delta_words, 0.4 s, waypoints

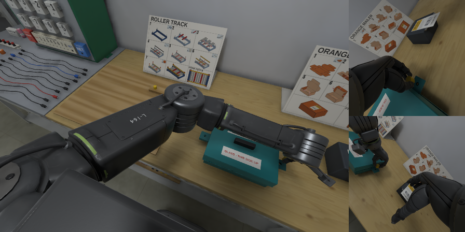R 505 342 41, 0 100 0, 14 0 99, 81, tips 13 -10 103, 18 89 104, 3 90 105, -11 90 102, -24 88 86. L 377 497 204, -1 100 -1, -80 -1 -60, 10, tips 12 -28 105, 20 -50 105, 5 -51 105, -8 -36 47, -19 -35 43. Base. Head 23 52. Camera 585, 0 79 61, 100 0 0

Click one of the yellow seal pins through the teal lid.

R right 0 L left 1 down 9 away 1 tipnear 1 close 10t501488496i499506498m500506497r500500500l500500499 B500500500
